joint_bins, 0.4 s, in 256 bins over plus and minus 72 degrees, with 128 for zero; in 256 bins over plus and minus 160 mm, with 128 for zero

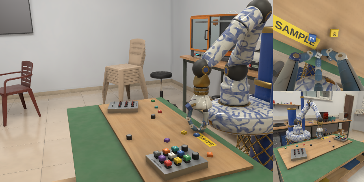R joints -83 33 -60 126 42 44 85, 366 192 27, 1 0 -100, 0 -100 0, 18, tips 0 -15 146, 15 8 147, -15 9 146. Torso joints 495. Base. Camera 892 1092 462, -27 -93 -25, -96 28 -4

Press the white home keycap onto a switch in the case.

123 124 122 126 122 132 132 3 128 128 128 128 128 128 128 128 128 128 128 128 128
